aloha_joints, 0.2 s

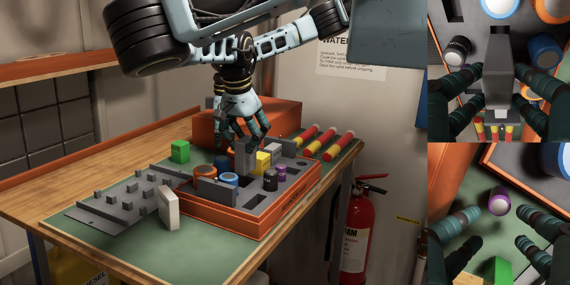R joints 61 28 -88 75 -112 73 107, 503 -141 983, 0 -1 -100, -53 85 0, 34, tips 19 -25 131, 19 25 132, -19 26 131, -19 -26 131. L joints 66 36 -96 118 -114 67 83, 342 22 1061, -1 -26 -97, 100 -2 -1, 22, tips 19 19 131, 19 -20 131, -19 -20 131, -19 19 131. Torso joints 940. Base. Camera -77 761 1382, 53 -77 -36, -83 -56 -1
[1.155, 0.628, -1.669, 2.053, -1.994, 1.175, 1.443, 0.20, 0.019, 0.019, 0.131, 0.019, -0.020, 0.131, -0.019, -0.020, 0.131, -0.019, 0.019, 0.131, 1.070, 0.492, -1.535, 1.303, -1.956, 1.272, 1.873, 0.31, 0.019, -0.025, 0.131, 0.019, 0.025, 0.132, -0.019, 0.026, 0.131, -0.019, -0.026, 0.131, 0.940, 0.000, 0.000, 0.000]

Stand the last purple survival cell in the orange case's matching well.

[1.140, 0.623, -1.676, 2.044, -2.027, 1.162, 1.474, 0.06, 0.019, 0.005, 0.127, 0.019, 0.000, 0.123, -0.019, -0.001, 0.123, -0.019, 0.001, 0.123, 1.070, 0.492, -1.535, 1.304, -1.957, 1.271, 1.874, 0.30, 0.019, -0.025, 0.131, 0.019, 0.025, 0.132, -0.019, 0.026, 0.131, -0.019, -0.026, 0.131, 0.940, 0.000, 0.000, 0.000]
